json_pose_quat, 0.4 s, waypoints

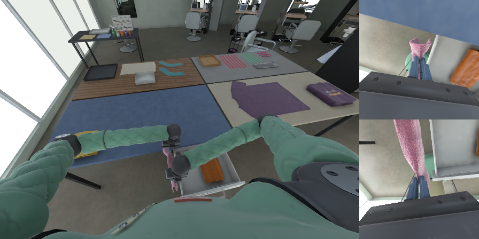R 321 -22 914, 0 19 -98, -1 -98 -19, 6. L 506 -23 914, 0 20 -98, 0 -98 -20, 6. Base. Head -12 50. Camera 138 -17 1671, 62 -13 -77, -21 -98 0
{"right": {"position": [0.321, -0.022, 0.914], "rotation": [0.097, -0.995, 0.003, -0.001], "gripper": 0.006}, "left": {"position": [0.506, -0.023, 0.914], "rotation": [0.098, -0.995, 0.002, 0.000], "gripper": 0.006}, "base": [0.000, 0.000, 0.000], "head": [-0.211, 0.874]}

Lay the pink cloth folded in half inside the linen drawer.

{"right": {"position": [0.318, -0.047, 0.813], "rotation": [0.228, -0.974, 0.003, -0.001], "gripper": 0.007}, "left": {"position": [0.504, -0.047, 0.813], "rotation": [0.225, -0.974, 0.001, 0.000], "gripper": 0.007}}
